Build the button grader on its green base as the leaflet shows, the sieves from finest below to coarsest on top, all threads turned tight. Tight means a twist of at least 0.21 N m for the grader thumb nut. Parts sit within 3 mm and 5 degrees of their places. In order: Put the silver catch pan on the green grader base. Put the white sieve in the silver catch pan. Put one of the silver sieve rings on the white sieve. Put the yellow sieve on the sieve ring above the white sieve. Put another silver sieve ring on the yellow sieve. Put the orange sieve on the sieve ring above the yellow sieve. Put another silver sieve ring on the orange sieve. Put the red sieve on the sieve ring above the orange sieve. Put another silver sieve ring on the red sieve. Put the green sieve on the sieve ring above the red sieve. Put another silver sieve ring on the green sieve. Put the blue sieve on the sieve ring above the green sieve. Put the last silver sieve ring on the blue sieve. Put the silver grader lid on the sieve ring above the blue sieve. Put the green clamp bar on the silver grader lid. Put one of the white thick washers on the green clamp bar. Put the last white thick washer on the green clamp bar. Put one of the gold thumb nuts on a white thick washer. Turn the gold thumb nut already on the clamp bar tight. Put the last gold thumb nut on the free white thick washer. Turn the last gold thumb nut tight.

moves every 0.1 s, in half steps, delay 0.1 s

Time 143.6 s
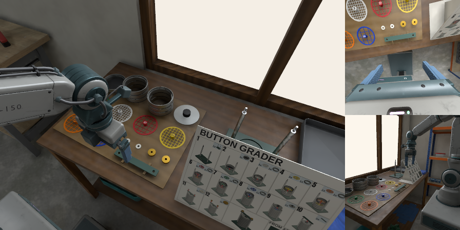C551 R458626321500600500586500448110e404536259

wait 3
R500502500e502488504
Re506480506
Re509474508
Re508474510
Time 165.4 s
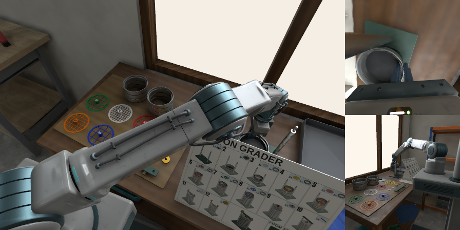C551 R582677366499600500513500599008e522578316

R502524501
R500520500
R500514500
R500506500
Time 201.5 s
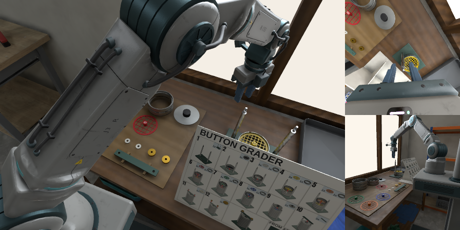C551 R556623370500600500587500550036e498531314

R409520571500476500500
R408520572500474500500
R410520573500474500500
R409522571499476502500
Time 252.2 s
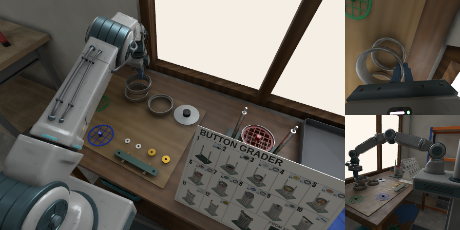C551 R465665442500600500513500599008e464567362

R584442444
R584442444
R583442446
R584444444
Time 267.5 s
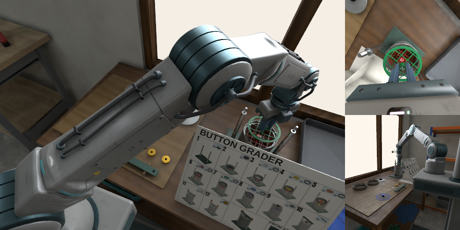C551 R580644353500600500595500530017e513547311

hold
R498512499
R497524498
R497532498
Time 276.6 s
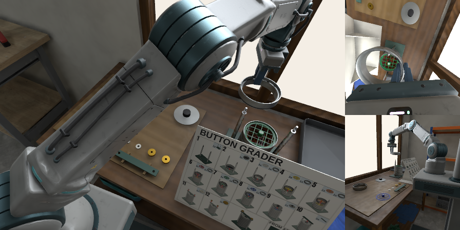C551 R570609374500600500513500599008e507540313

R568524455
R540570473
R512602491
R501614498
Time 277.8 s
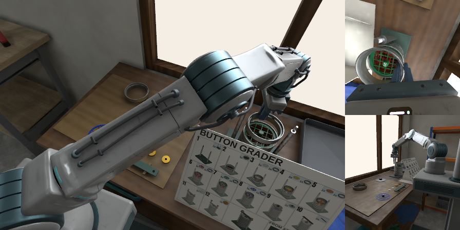C551 R582644366500600500513500599008e518558313

hold
R500508500
R500520500
R500528500
R500528500
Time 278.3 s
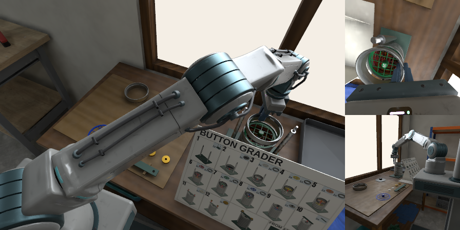C551 R582647366500600500513500599008e518559313

R498522499
R498516499
R500508500
R500504500
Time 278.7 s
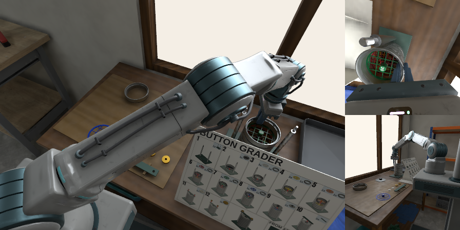C551 R582651366500600500513500599008e519561313

hold
hold
R499502502500500500520
hold
hold
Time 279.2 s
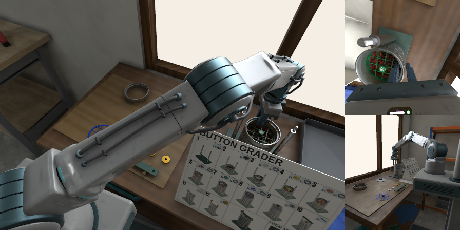C551 R582651366500600499513501599028e519562314

hold
R501492498
R500480500
R500456500
R500426500
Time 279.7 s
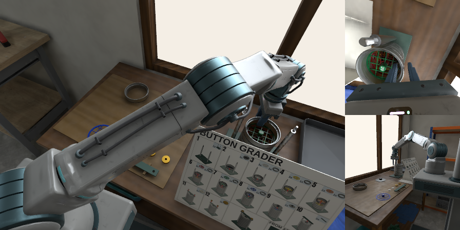C551 R582650366500600500513500599028e519561313

R500402500
R496388500
R478392501500506500500
R448408503500512500500
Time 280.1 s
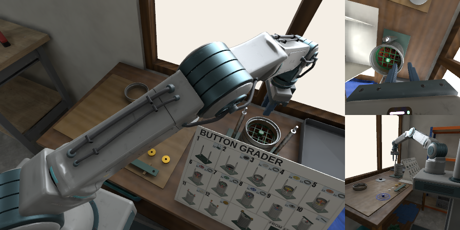C551 R582632366500600500513500599028e516553312

R416444502500516500500
R396484504502520501500
R387516503501524503503
R386532505499524502500e452442489
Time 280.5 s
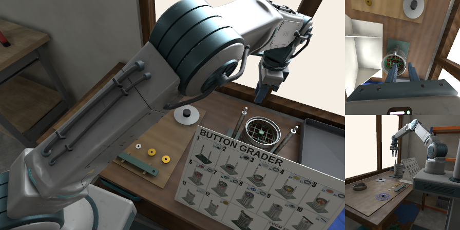C551 R567620367500600500523500597028e506536308

R386536505499524502504e453450497
R386536505500524500500e451456503
R386534505500524500500
R385534504500522500500
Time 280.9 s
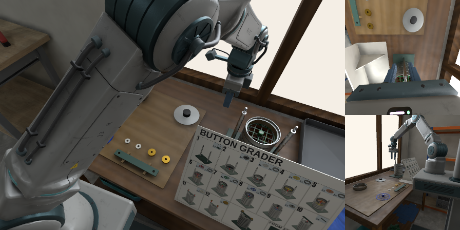C551 R544626367500600500540500592032e496525307

R386534505499522502500
R387536503499524502500
R386536505499524502503
R386534505500524500500
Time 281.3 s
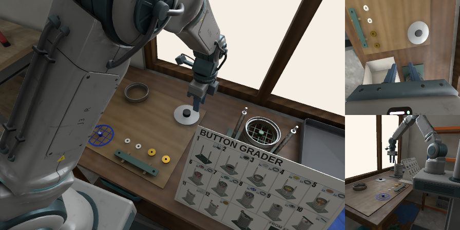C551 R521634368500600500554500584032e486519310

R386534505500522500500
R387534503500522500500
R386536505500522500500
R386536505500524500500
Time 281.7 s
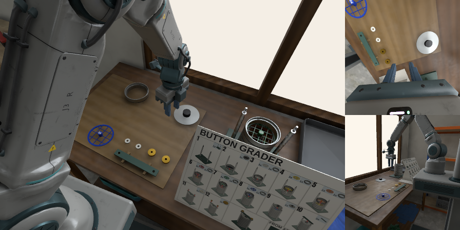C551 R498641368500600500567500574035e476516315

R385536504501524503503
R386534502501524503500
R387534503500522500500
R386536505500522500500
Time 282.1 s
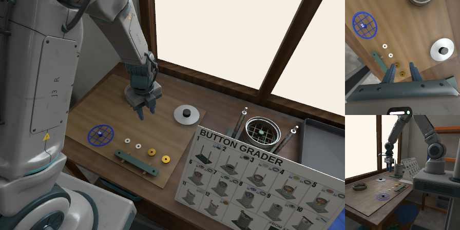C551 R475648369500600500579500562038e465515322

R385536506500524500500
R386536505500524500500
R386536502500524500503
R386536502499522502500
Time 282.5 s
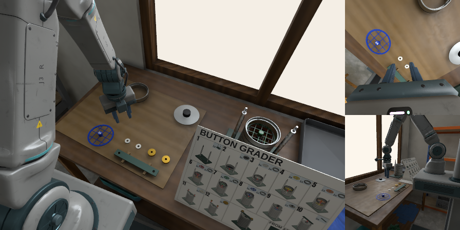C551 R452656369500600500588499548038e451518331

R394538505499522502504
R404544504500520500500
R428544502500516500500
R457536501
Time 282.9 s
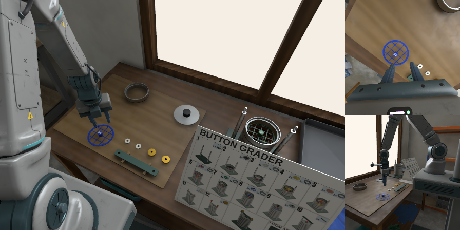C551 R430664370500600500594500534042e434523339

R485524502
R497512501502500501500
hold
hold
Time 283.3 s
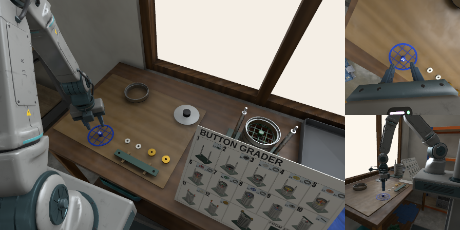C551 R424669370500600500595500530042e429527343

R500498500
R500502500
R500512500
R502528501
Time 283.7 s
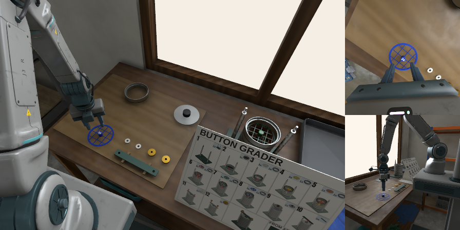C551 R424669370500600500595500530042e429527343

R503552502
R503568502
R502562501
R500542500
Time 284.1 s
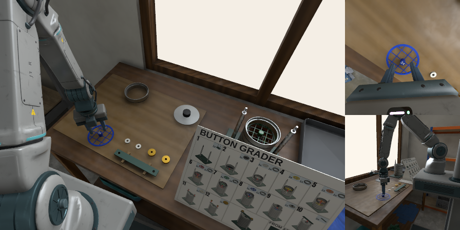C551 R425679370500600500595500530042e429535349

R501520498
hold
hold
hold
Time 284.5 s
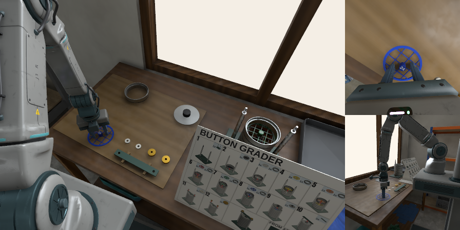C551 R425684370500600500595500530042e428540353

R500498500500500500460
R500500500500500500460
R500500500500500500469
hold
R500498500
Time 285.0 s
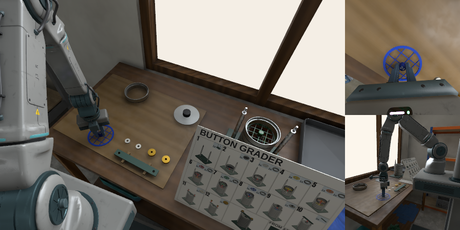C551 R425684370500600500595500530017e428540353

R500488500
R503472499
R518450497
R539434494
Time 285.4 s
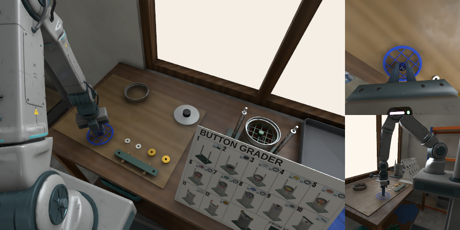C551 R425681370500600500595500530017e428537351

R566432492
R587438488
R599444488
R602446488
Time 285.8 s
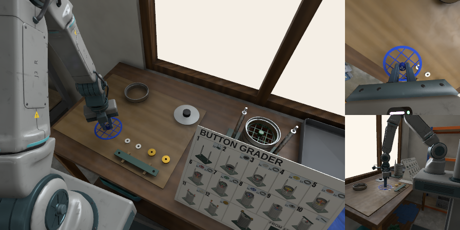C551 R439667369500600500595500530017e439526342

R602446488
R600446487
R600446487
R600446487
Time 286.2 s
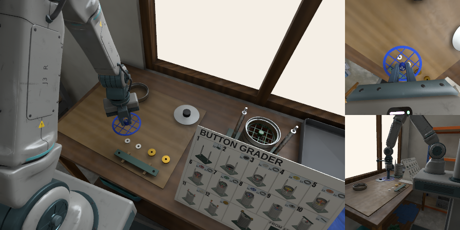C551 R460656366500600500595500530017e454519331

R602446488
R602446488
R603448486
R603450486
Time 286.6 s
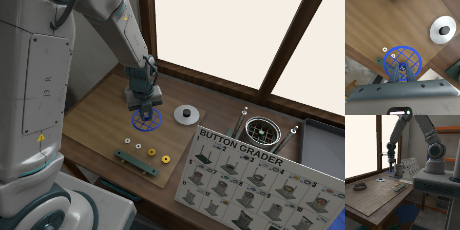C551 R480645364500600500595500530017e465514320

R604454487
R604456487
R604456487
R604458487
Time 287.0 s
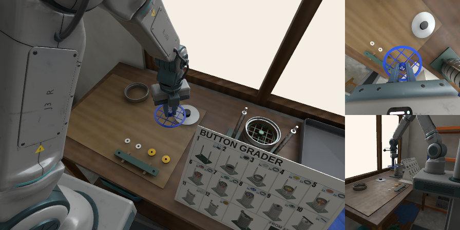C551 R501636362500600500595500530017e472512311

R607460487
R607462487
R608462485
R608464485
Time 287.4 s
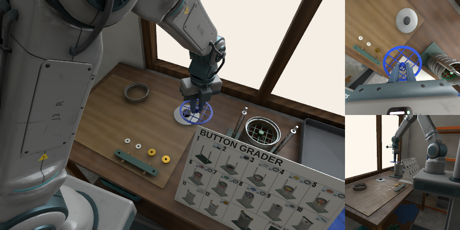C551 R523627359500600500595500530017e478513307

R608468485
R609468488
R610468486
R610468486
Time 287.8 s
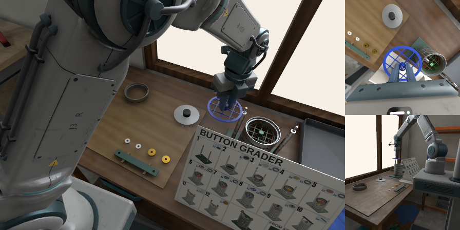C551 R545621357499600500595500530017e487518306

R608468485
R607470487
R607482487
R602504488
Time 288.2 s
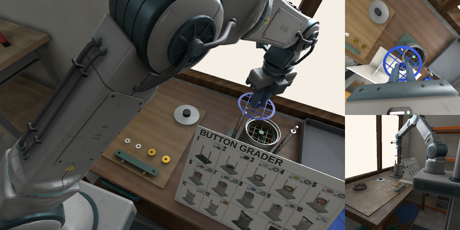C551 R567614354499600500595501530017e498526306

R572548490
R538586495
R510602499
R502594501
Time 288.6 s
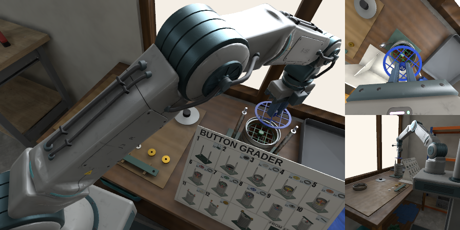C551 R580625353499600500595501530017e509539308

R500568500
R500542500
R498520499
hold
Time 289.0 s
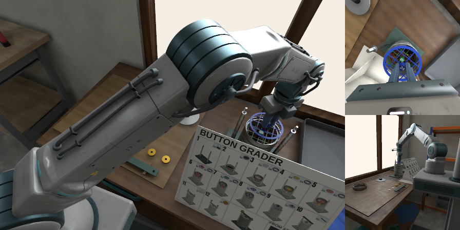C551 R580638353500600500595500530017e512545309

hold
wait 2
R499510502
R497522501
R497530501
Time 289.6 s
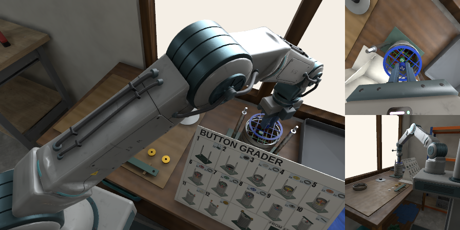C551 R580639353500600500595500530017e512545309

R498528499
R500526500
R500520500
R500512500
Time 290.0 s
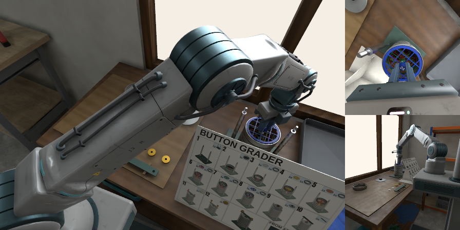C551 R580645353500600500595500530017e513547310

hold
hold
R500502500500500500519
hold
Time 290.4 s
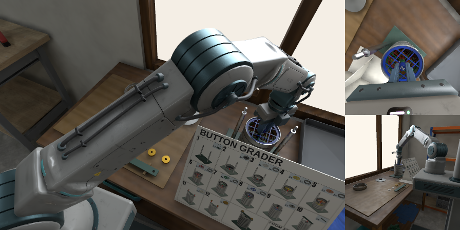C551 R580646353500600500595500530017e514548310

hold
hold
R500492500
R500478500
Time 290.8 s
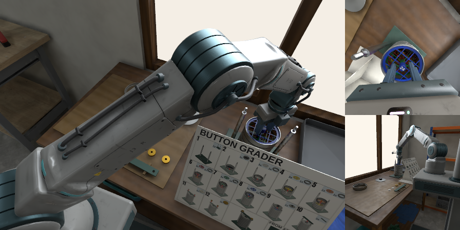C551 R580646353500600500595500530036e514548310

R500454500
R500426500
R495402504500498500500
R485390512500496500500
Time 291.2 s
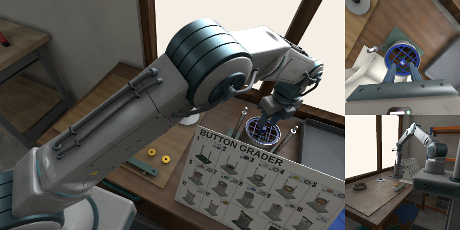C551 R580635353500600500595500530036e512544309

R463406529500490500500
R436442550500484500500
R418484564500478500500
R411514572500476500500
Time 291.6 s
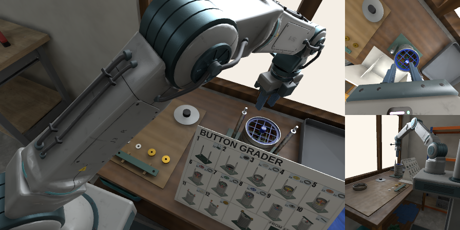C551 R571619359500600501593500538036e505535309

R411532572497476501500
R411536572497476501500
R409538571500474500500
R409536571502474501500
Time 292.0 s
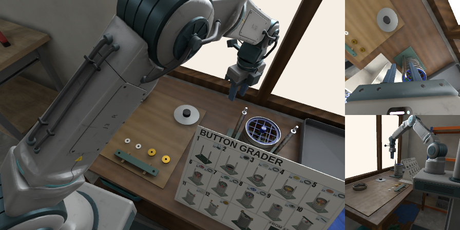C551 R552625374500600499585500553036e498531315

R409536571500476500500
R411536572500476500500
R408536572500476500500
R410536569500476500500
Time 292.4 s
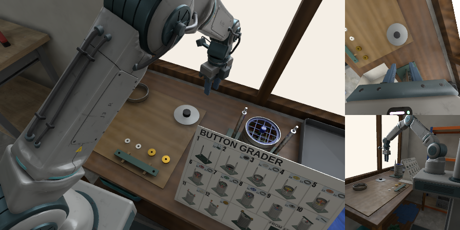C551 R534633388500600500574500567036e492532323

R411536572500476500500
R411536572500476500500
R409536571502476501497
R409536571502476501500
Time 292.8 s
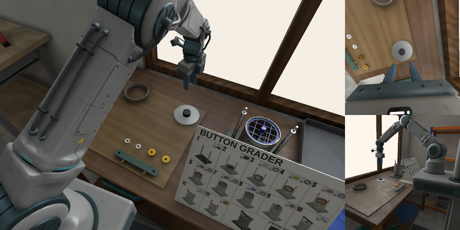C551 R515640402500600500561500579035e487535332

R410536569500476500500
R411536572500476500500
R411536572500476500500
R409536571500474500500
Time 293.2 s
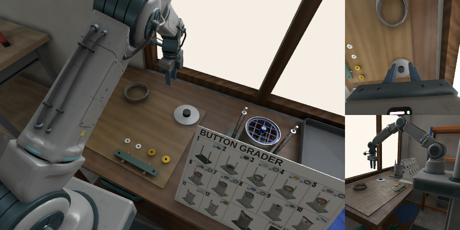C551 R497648416500600500547500588033e481542342

R409536571500474500500
R409536571502476501500
R412538570503476499500
R412538570501476498500
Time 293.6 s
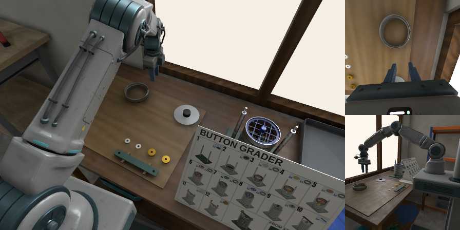C551 R478655431500600500531500595033e473552353

R414540567500476500500
R422544562500480500500
R441544546502484501500
R465538526
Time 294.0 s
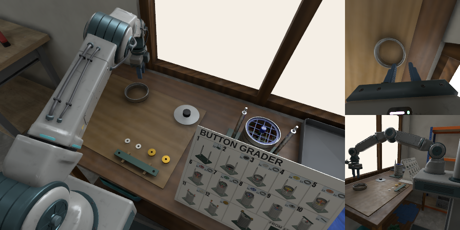C551 R462663443500600499516501599033e462567363

R486526510503496499500
hold
R500502500500500500500
hold
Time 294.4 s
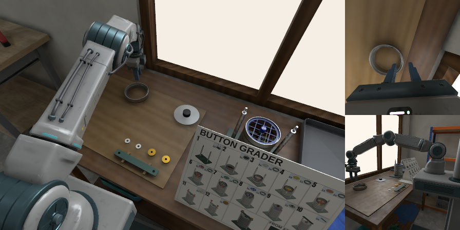C551 R459668446500600500513500599033e459574365

hold
R500508500
R500520500
R500538500
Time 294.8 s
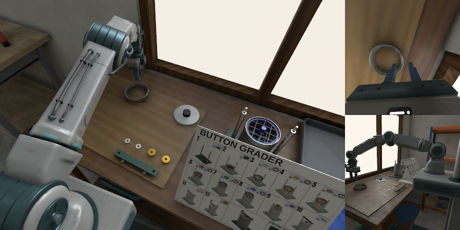C551 R459669446500600500513500599033e459574365

R501550498
R499556497
R501550498
R500538500
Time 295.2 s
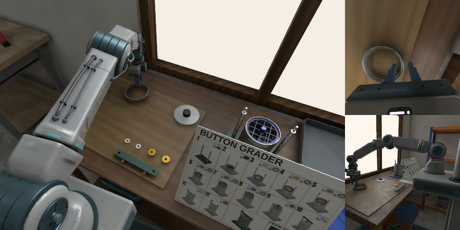C551 R459679445500600500513500599033e459580366

R500526500
R500512500
R502504501
hold
